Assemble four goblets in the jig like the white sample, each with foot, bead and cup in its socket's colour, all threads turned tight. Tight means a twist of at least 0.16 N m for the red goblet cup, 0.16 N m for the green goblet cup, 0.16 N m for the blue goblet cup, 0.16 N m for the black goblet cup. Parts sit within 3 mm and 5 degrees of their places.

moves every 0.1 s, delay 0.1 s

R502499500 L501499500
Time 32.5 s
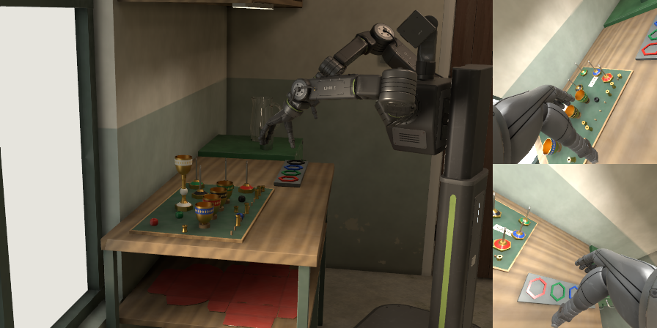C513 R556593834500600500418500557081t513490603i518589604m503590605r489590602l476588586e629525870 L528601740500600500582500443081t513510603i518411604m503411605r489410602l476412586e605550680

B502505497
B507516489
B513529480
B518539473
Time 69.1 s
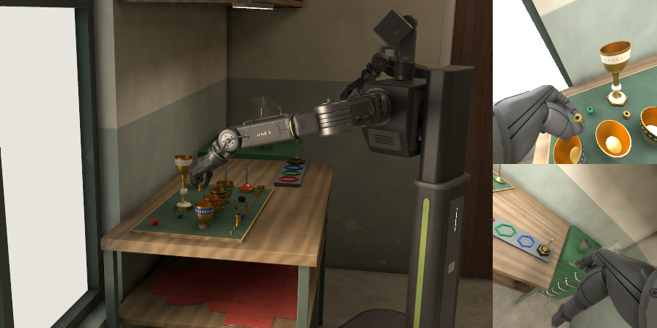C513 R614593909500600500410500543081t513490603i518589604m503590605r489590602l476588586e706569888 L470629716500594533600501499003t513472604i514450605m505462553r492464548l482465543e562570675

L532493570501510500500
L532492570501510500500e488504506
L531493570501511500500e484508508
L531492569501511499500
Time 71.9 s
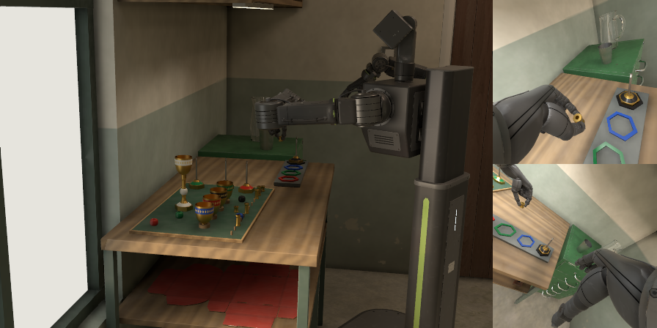C513 R614593909500600500410500543081t513490603i518589604m503590605r489590602l476588586e706569888 L537621867524594524573499432003t513471604i514450605m505462553r492464547l482465543e523583769

L529500566501509500500
L527500563501507500500
L525500556501505500500
L520500546
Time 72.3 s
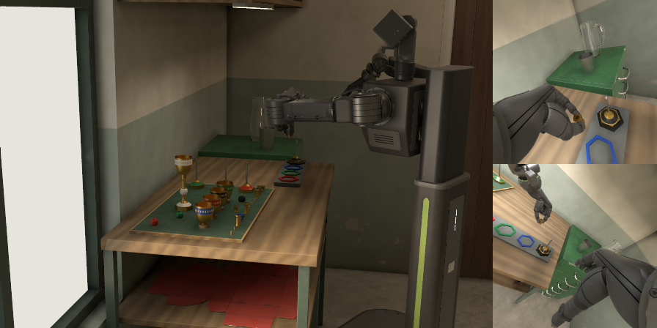C513 R614593909500600500410500543081t513490603i518589604m503590605r489590602l476588586e706569888 L547621891527594521564499423003t513471604i514450605m505462553r492464547l482465543e533582789

L515500535
L510499523
L505499513
hold
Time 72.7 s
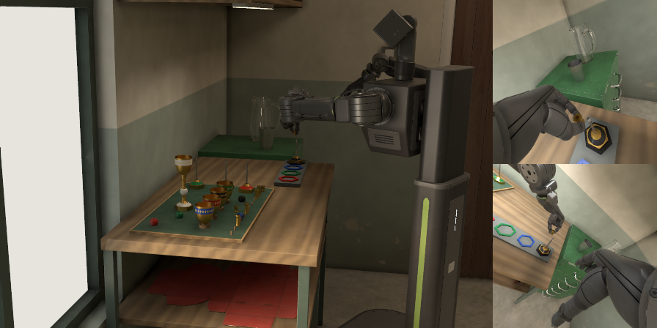C513 R614593909500600500410500543081t513490603i518589604m503590605r489590602l476588586e706569888 L554621904527594520562499422003t513471604i514450605m505462553r492464547l482465543e544582801

hold
hold
Lt502490497r499500499
hold
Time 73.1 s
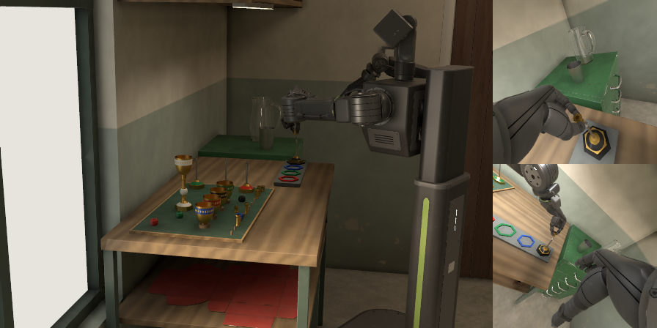C513 R614593909500600500410500543081t513490603i518589604m503590605r489590602l476588586e706569888 L554621906527594521562499422003t513471604i514450605m505462553r492464547l482465543e546582803

hold
L499499497
hold
L499499497
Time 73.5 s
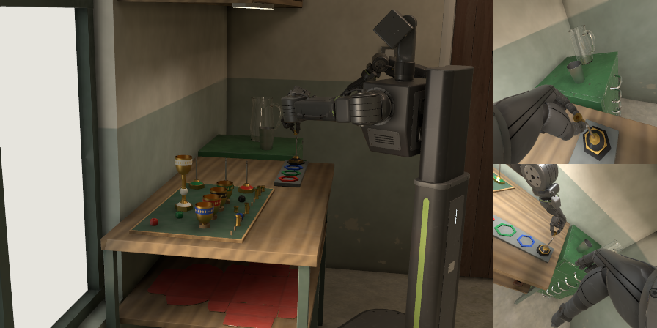C513 R614593909500600500410500543081t513490603i518589604m503590605r489590602l476588586e706569888 L554621906527594521563500422003t514472604i514450605m505462553r491464547l482465543e546582803

hold
hold
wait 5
L503502501e504497504
L505504504
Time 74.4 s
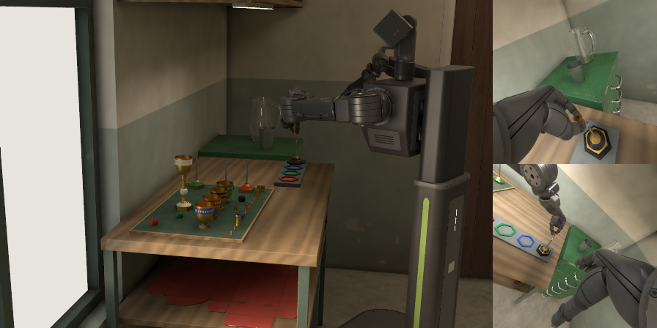C513 R614593909500600500410500543081t513490603i518589604m503590605r489590602l476588586e706569888 L553621906527594521563500422003t514472604i514450605m505462553r491464547l482465543e545582802

L505505505
L504505503
L502505501
L501505499t499490497i501511496
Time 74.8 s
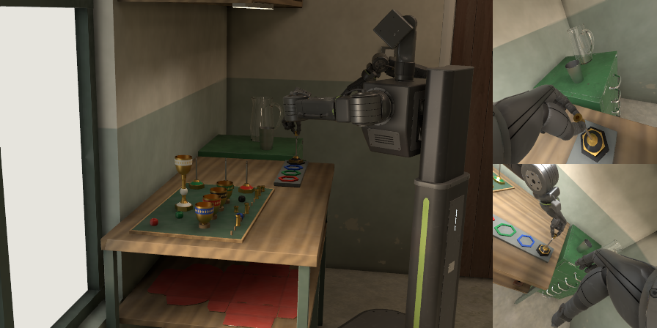C513 R614593909500600500410500543081t513490603i518589604m503590605r489590602l476588586e706569888 L555623907527594521562499422003t514472604i514450605m505462553r491464547l482465543e547582804

L500505498
L500505498
hold
hold
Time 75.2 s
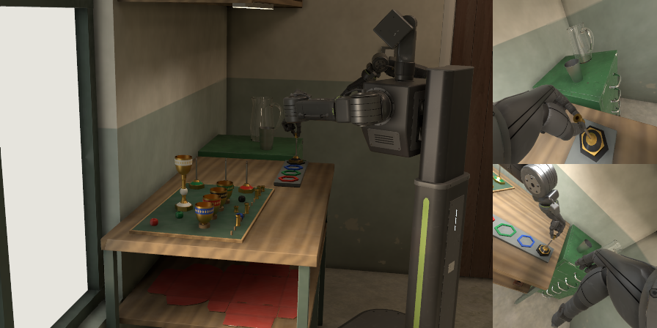C513 R614593909500600500410500543081t513490603i518589604m503590605r489590602l476588586e706569888 L555625907527594521563500422003t513472604i513450605m505462553r491464547l482465543e547583804

hold
hold
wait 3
L500507498
L500516498
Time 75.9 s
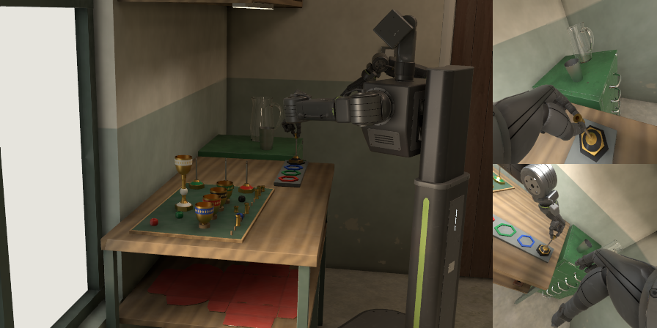C513 R614593909500600500410500543081t513490603i518589604m503590605r489590602l476588586e706569888 L555626907527594521563500422003t513472604i513450605m505462553r491464547l482465543e547583804

L500528498
L500536499
L501539499
L500538498
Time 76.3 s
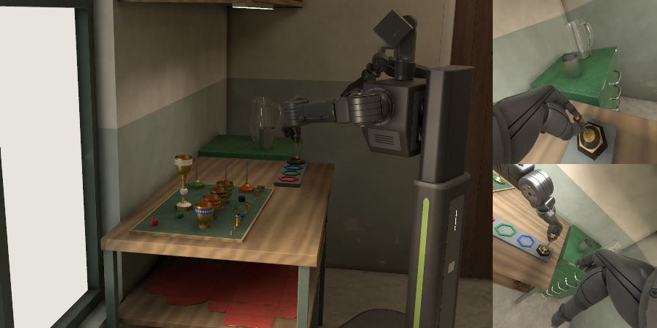C513 R614593909500600500410500543081t513490603i518589604m503590605r489590602l476588586e706569888 L555633907527594521562499422003t513472604i513450605m505462553r491464547l482465543e548587804

L500530498
L500522498t500492498i501508498
L500514498t500497499i500503499
Lt500501500i500499500
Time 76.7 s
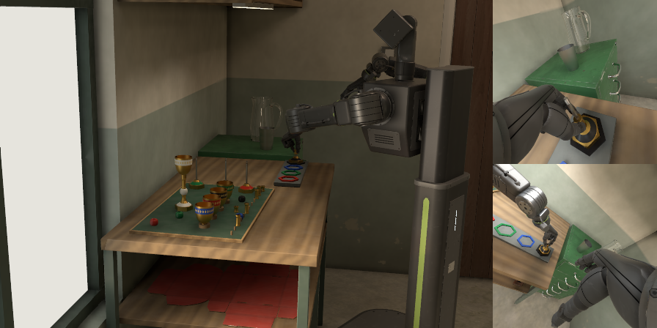C513 R614593909500600500410500543081t513490603i518589604m503590605r489590602l476588586e706569888 L555643907527594521562499422004t513472604i513450605m505462553r491464547l482465543e551593804

Li500498500
Lt500501500i500498500
Lt500502500i500497500
Lt500504500i500496500
